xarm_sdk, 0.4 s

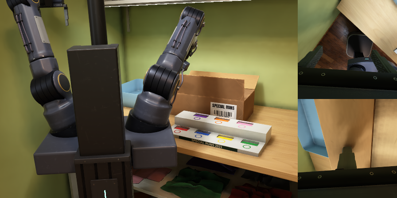R 627 -298 181, 27 41 -87, -49 -72 -49, 0. L 457 265 504, 0 0 -100, 0 -100 0, 110. Base. Camera -997 -123 565, 95 -3 -30, -4 -100 -4
right.set_servo_cartesian([626.8, -298.1, 180.5, -150.6, 0.3, -33.8])
right.set_gripper_position(0)
left.set_servo_cartesian([457.1, 264.6, 504.3, -180.0, 0.1, 0.0])
left.set_gripper_position(850)
base.move(0.0, 0.0, 0.0)

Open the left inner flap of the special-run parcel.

right.set_servo_cartesian([639.0, -280.1, 143.7, -150.4, 0.2, -33.9])
left.set_servo_cartesian([457.0, 264.5, 504.3, -180.0, 0.0, 0.0])
